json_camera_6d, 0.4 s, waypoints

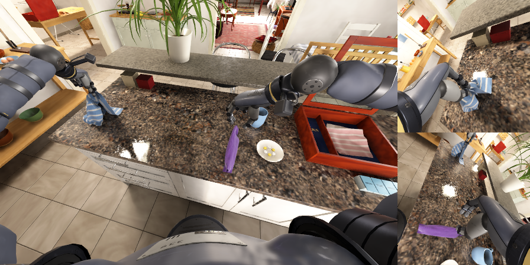R 137 -34 453, -1 62 78, -81 -46 36, 30, tips 15 24 124, 24 69 125, 6 69 125, -10 41 66, -21 39 59. L -496 -192 625, -1 60 80, 43 72 -54, 0, tips 13 -34 125, 23 -46 124, 8 -50 126, -10 -43 56, -22 -42 51. Base. Head -6 52. Camera 547, 0 -62 -78
{"right": {"position": [0.137, -0.034, 0.453], "rotation": [-0.581, 0.636, -0.507, -0.814, -0.458, 0.357], "gripper": 0.030, "thumb": [0.015, 0.024, 0.124], "index": [0.024, 0.069, 0.125], "middle": [0.006, 0.069, 0.125], "ring": [-0.010, 0.041, 0.066], "little": [-0.021, 0.039, 0.059]}, "left": {"position": [-0.496, -0.192, 0.625], "rotation": [0.901, -0.343, 0.266, 0.434, 0.720, -0.542], "gripper": 0.000, "thumb": [0.013, -0.034, 0.125], "index": [0.023, -0.046, 0.124], "middle": [0.008, -0.050, 0.126], "ring": [-0.010, -0.043, 0.056], "little": [-0.022, -0.042, 0.051]}, "base": [0.000, 0.000, 0.000], "head": [-0.099, 0.902]}

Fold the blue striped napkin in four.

{"right": {"position": [0.137, -0.034, 0.453], "rotation": [-0.581, 0.637, -0.507, -0.814, -0.459, 0.357], "gripper": 0.030, "thumb": [0.015, 0.024, 0.124], "index": [0.024, 0.069, 0.125], "middle": [0.006, 0.070, 0.125], "ring": [-0.010, 0.041, 0.066], "little": [-0.021, 0.039, 0.059]}, "left": {"position": [-0.472, -0.203, 0.581], "rotation": [0.927, -0.300, 0.226, 0.375, 0.757, -0.535], "gripper": 0.000, "thumb": [0.016, -0.053, 0.119], "index": [0.021, -0.040, 0.122], "middle": [0.006, -0.042, 0.122], "ring": [-0.010, -0.043, 0.056], "little": [-0.022, -0.042, 0.051]}, "base": [0.000, 0.000, 0.000], "head": [-0.099, 0.902]}
